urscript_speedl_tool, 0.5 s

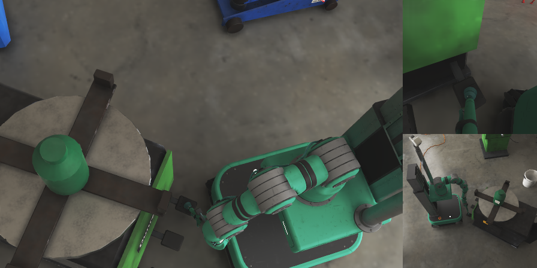R 142 2065 458, -34 77 54, 67 -21 71, 40. Camera 2210, 9 93 35, 100 -10 0

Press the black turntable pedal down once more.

speedl(in_tool([-0.017, -0.006, 0.021, 0.00, 0.00, 0.00]), a=5)
rq_move(0)
